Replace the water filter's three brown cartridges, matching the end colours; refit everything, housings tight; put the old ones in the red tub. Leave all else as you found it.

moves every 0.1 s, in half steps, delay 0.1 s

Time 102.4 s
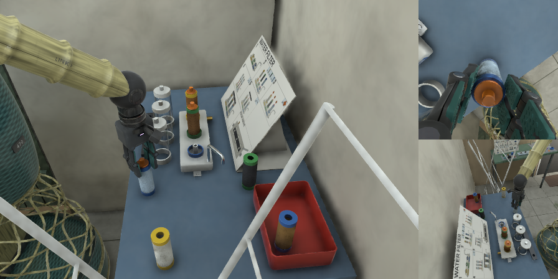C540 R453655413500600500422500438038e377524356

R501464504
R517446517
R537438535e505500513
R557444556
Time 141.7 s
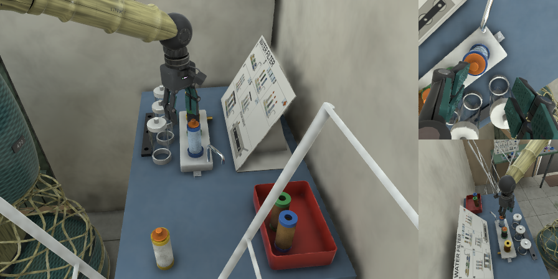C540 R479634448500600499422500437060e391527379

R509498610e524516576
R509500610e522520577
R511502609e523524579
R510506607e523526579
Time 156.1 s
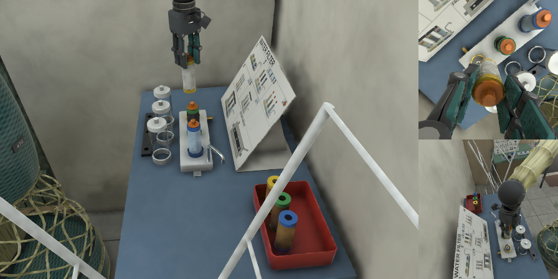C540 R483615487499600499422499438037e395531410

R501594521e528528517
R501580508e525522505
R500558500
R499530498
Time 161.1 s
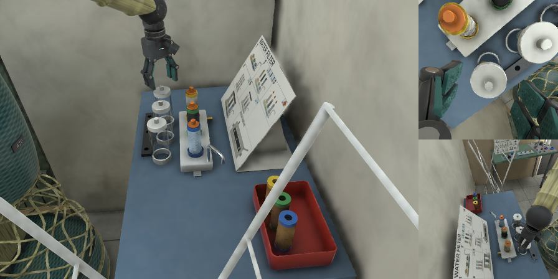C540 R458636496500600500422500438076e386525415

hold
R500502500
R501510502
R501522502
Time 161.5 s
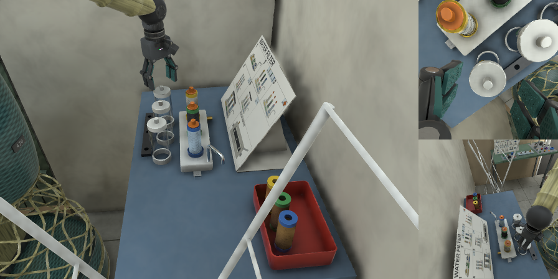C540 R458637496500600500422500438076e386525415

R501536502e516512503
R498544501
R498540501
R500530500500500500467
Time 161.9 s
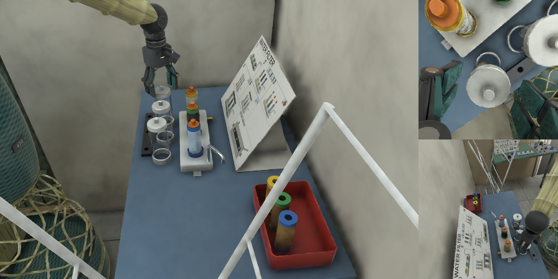C540 R458645496499600500422500437076e389528416

R500514500
hold
hold
R500498500
R502488499
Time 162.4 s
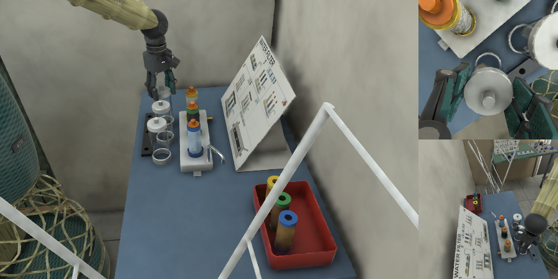C540 R458647496499600500422500437057e390529418

R502472499500496500500
R500452500500474500500
R500436500500446500500e511498449
R504426499502420499500e526508433
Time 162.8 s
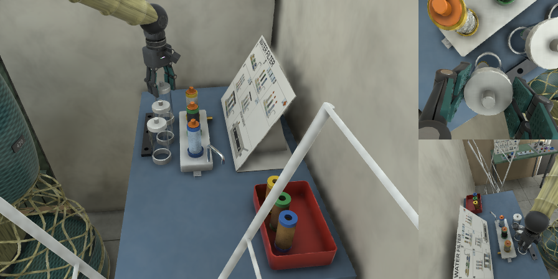C540 R458642496500600500427500431057e389528415

R508420499502404499500e535516427
R515416499500396500500e541524433
R519416499500394500500e543530444
R527420498500394500500e545536454
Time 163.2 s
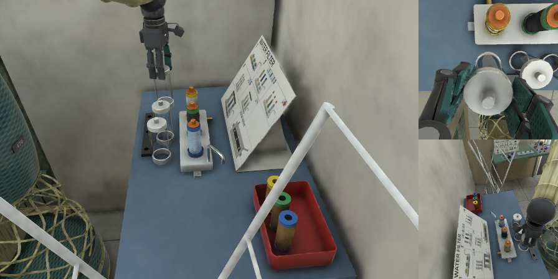C540 R460625496500600500487500401057e396530400

R535426496500396500500e546542464
R547436495500398500500e549546476
R556444496500398500500e549550488
R561460497500400500500e550554496
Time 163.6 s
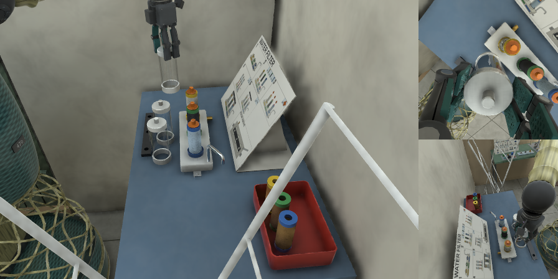C540 R467608495500600500561500421057e406539392

R563474496502404499500e548554502
R554498495502402499500e545554500
R540524498499396498500e544556497
R522550501499394498500e543558488
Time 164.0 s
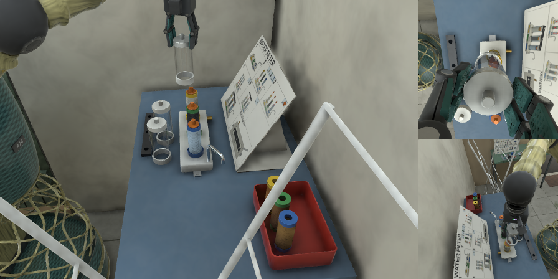C540 R480602493499600500599501484057e416551391

R509570501502394499500e542560480
R500582500502394499500e540564475
R498584501502396499500e538568477
R498578501500408500500e534562481
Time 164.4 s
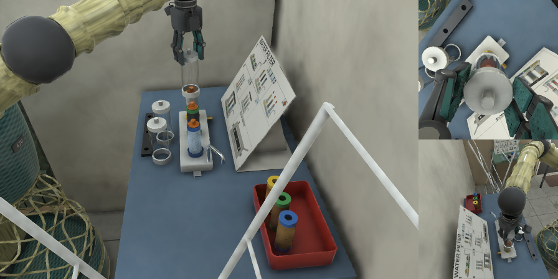C540 R483616493500600500580500559057e425564388

R498570501500426500500e527554486
R498554501500454500500e518538491
R498538501500482500500
R498518501
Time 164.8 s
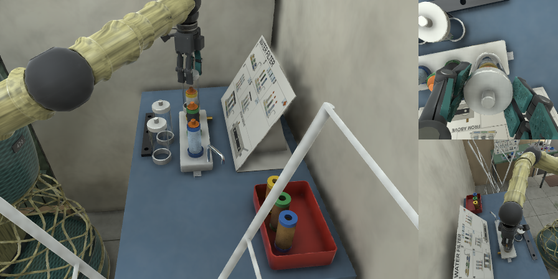C540 R483632493499600500537500593057e431576385

R498506501
R500500500
hold
R500498500500498500500
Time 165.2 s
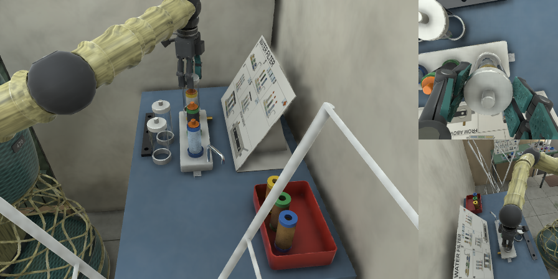C540 R483634493499600500536500593057e432577384

R500500500
R503504501
R504506500
R502508499
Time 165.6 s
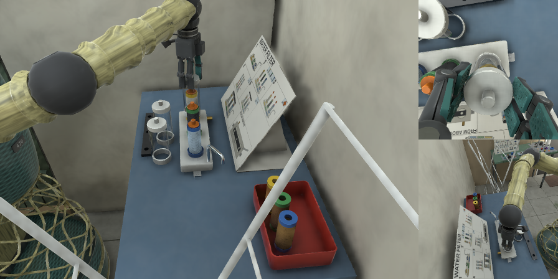C540 R484635493499600500535500594057e432577384

R500508500
R500508500
R500508500
R498508501
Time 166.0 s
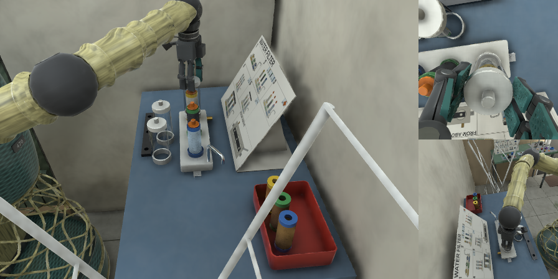C540 R484637493499600500535500594057e432578384

R500498500
hold
hold
hold
hold
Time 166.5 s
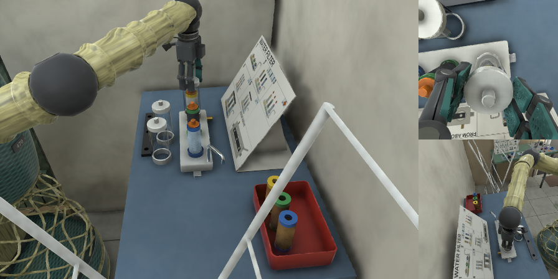C540 R483637493499600500535500594056e432578384

hold
R502498499501544497500
R500500500500588500500e487470505
R500500500500606500500
R501500502500608500500e481464511
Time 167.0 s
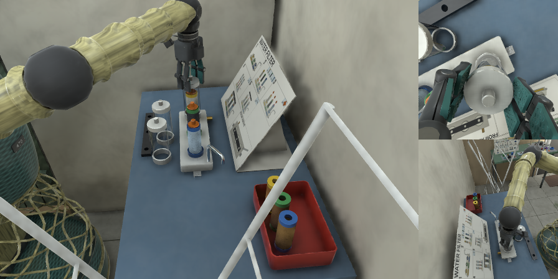C540 R483637493499600500570500571056e431574385

R501500502498610501500
R501500502498610501500e479460518
R501500502498610501500
R503500501498610501500e478462521
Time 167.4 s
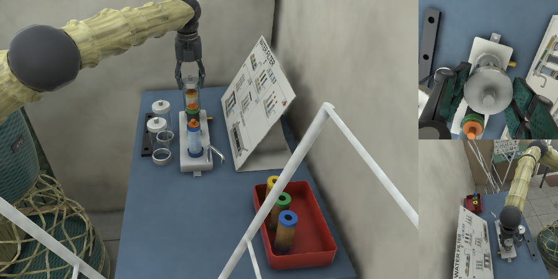C540 R483637493500600500600500497056e426566388

R503500501499610503500
R503500501501610502500e474460527
R503500501500610500500
R503500501500612500500e469460533
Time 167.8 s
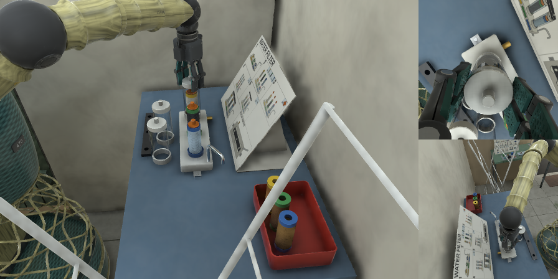C540 R483638493500600500566500425056e421557393

R503500501500616500500
R503500501500616500500e464458541
R503500501498616501500
R502502499498614501500e460462549
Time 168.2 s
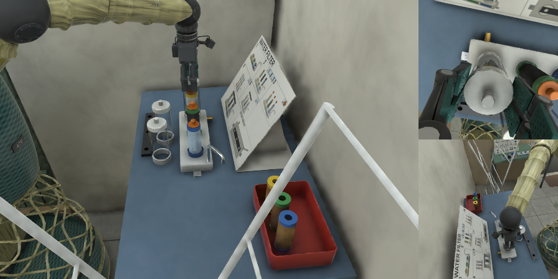C540 R483638493500600501486501401056e414548400

R502502499498614501500
R502502499498616501500e458466558
R502502499496616501500
R501502497496614501500e455472568
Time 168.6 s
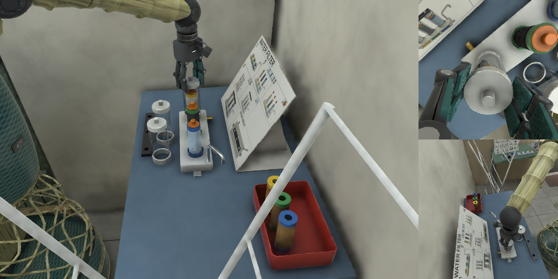C540 R483638494500600502416501446056e405540410

R501502497496610501500e469484550
R499502498497600503500e485494529
R499502498497590503500e498502511
R499502498499560503500
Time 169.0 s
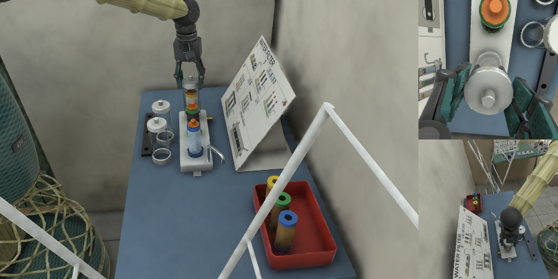C540 R483638494502600501402501522056e398535420

R499502498500522504513
R499502498499468503500e521512477
R500500500501416502500
R499500498501390502500
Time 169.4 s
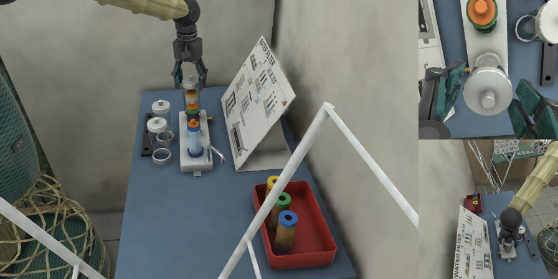C540 R483638494501600500402501521070e399536419

R500500500500386500500e546532440
R499500503500386500500
R500500500502386499500e544538445
R499500498502386499500
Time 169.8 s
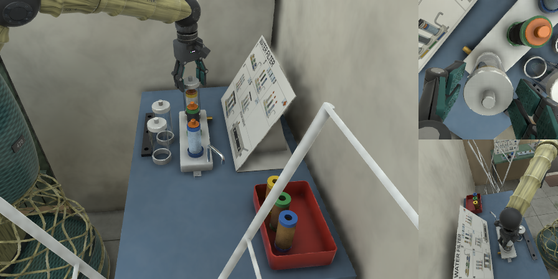C540 R483638494500600500420500440070e408543407

R498500501500386500500e541542455
R499500503500386500500
R500500500500386500500e535546463
R500500500500388500500
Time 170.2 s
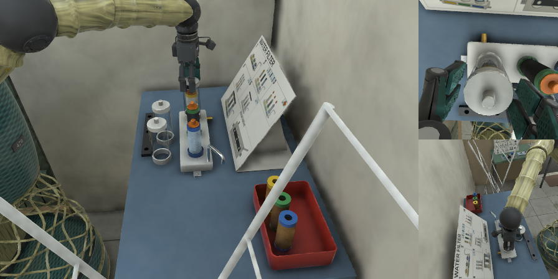C540 R483638494500600500494500400070e417551397

R500500500502390499500e531544469
R499500503502390499500
R500500500499390498500e528542477
R500500500499392498500
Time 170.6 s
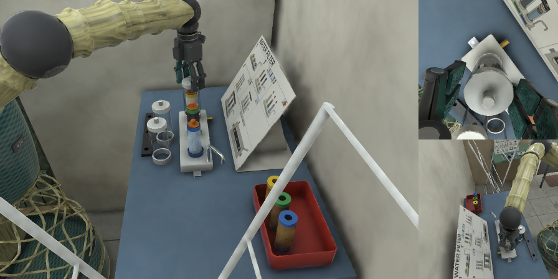C540 R483638494500600500570500429070e423561390

R498502501500392500500e523544483
R498500501500392500500
R500500500500392500500e520542486
R500498500502392499500
